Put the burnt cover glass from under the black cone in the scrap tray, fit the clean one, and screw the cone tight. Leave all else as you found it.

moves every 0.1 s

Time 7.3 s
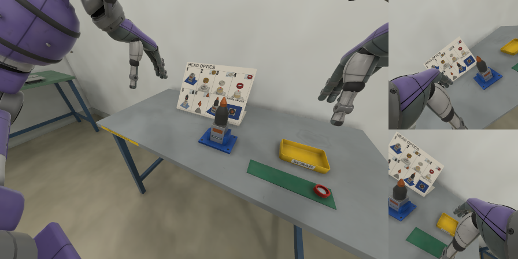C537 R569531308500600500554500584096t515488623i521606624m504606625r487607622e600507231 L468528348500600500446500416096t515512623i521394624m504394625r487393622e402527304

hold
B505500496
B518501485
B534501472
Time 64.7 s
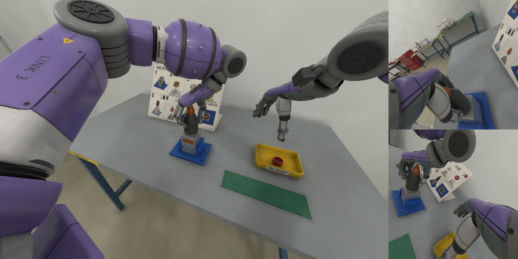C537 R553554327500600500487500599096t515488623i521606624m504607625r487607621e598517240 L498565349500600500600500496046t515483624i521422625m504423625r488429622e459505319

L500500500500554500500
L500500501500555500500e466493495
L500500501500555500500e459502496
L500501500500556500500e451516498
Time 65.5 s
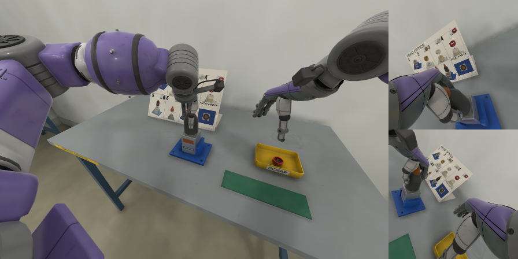C537 R553554327500600500487500599096t515488623i521606624m504607625r487607621e598517240 L498565349499600500490500401046t514484624i521423625m504423625r488429622e423515316

L500501501500555500500t503475495i499515498m501509499
L500500501500555499500
L500500501499551499500t501476495i500514498m500508498
L500501501499549499500t501478496i500513498
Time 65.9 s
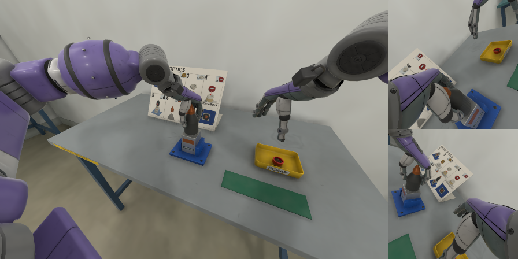C537 R553554327500600500487500599096t515488623i521606624m504607625r487607621e598517240 L498565349499600500422500438046t516485624i521423626m504424626r488429622e409523310

L501501501499549500500t500479496m500507498
L501500501499547500500t500480496i499512498
L501501501499550500500t499479496
L501501501499552500500t499478496i499513498
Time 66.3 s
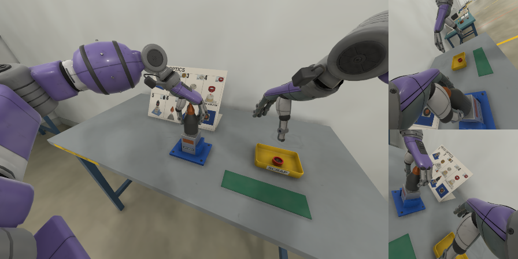C537 R553554327500600500487500599096t515488623i521606624m504607625r487607621e598517240 L498565349499600501400499506046t517485624i521423626m504424625r488429622e412526312

L501500501499554500500t499475495i500515497m501507498
L501501501499555500500t498474494i500516497m501508498
L501501500499557501500e553497522
L501501500499555501500e555492518
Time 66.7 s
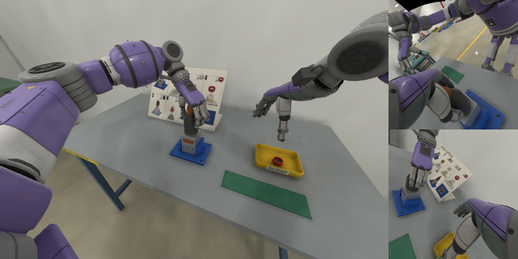C537 R553554327500600500487500599096t515488623i521606624m504607625r487607621e598517240 L498565349501600501436499577046t516484624i521422626m504423626r488429622e429526321

L501500500499555501500i499517497m500509498
Re500501500 L501500500499555502500e554493509
L502501500500551502500e549479503
L502501500500543502500e540467496
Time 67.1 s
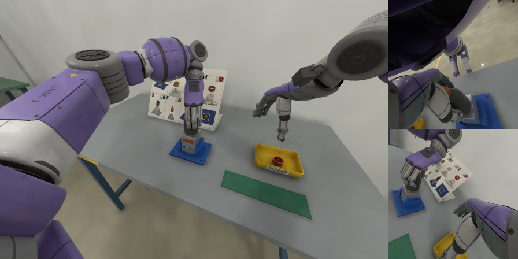C537 R553554327500600500487500599096t515488623i521606624m504607625r487607621e598517240 L498565349501600500508500600046t515483624i521422626m504423626r488429622e450521324

L501500500500538501500t499477495i499516497e533465492
L501500500500526501500t500489498i500508499m500504499e523477494
Lt501500500i500499500m500499500
L501500500500501501500t500501500r500499500
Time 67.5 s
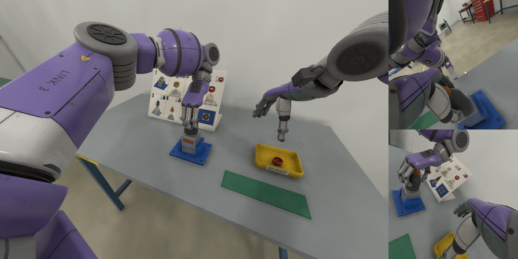C537 R553554327500600500487500599096t515488623i521606624m504607625r487607621e598517240 L498566349500600500537500593049t516485624i521421626m504422626r488429622e459512322

L501500500500497501500t500501500i500499500m500498500r500498500
L501500500500484500500t499502500i500498500m500498500r500497500
L500500500501463500500t500503500i500497500m500497500r500496500
L499500500500450500500t500508500i500492500m500493500r500487500e462508501
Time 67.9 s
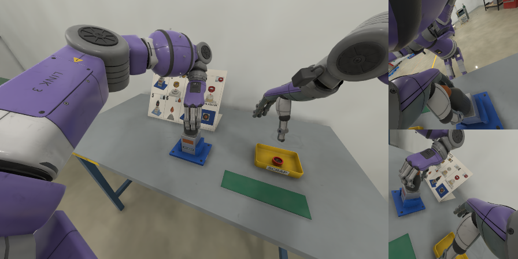C537 R553554327500600500487500599096t515488623i521606624m504607625r487607621e598517240 L498566349500600501501499600055t515488624i521417626m504419626r488425622e455512322

L499499500500446500500r500486500
L500499500499445500500t500504500i500497500e447513495
L500499499500444499500i500501500r500496499
L499500500500445499500
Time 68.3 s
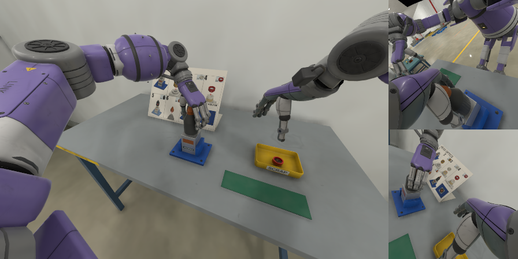C537 R553554327500600500487500599096t515488623i521606624m504607625r487607621e598517240 L498566349499600501429499570065t515493624i521413626m504414626r488413622e434517320

L500499500500446499500e448510481
L500499500500445499500
L500499499500447499500
L500499499500450499500
